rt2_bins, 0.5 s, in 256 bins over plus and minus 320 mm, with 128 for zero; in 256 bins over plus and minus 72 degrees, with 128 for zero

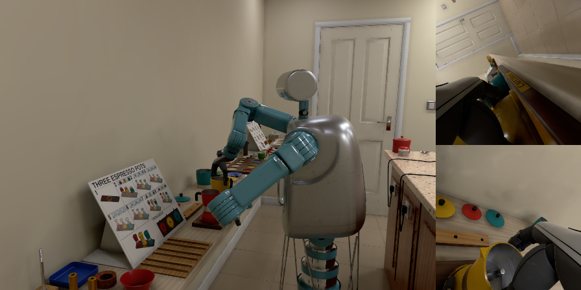R 439 -48 152, 1 0 -100, 76 -65 1, 75, tips 15 3 124, 24 92 126, 6 93 125. L 433 -44 44, 89 -29 -34, 31 95 0, 76, tips 14 -3 124, 24 -96 127, 5 -92 125. Base. Camera -18 1403 551, 30 -94 -16, -95 -31 0

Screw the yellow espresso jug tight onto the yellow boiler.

0 128 128 128 128 128 178 96 128 127 129 128 128 128 128 127 128 128 128 128 128 128 128 92 128 128 128 128 128 128 128 128 128 128 128 128
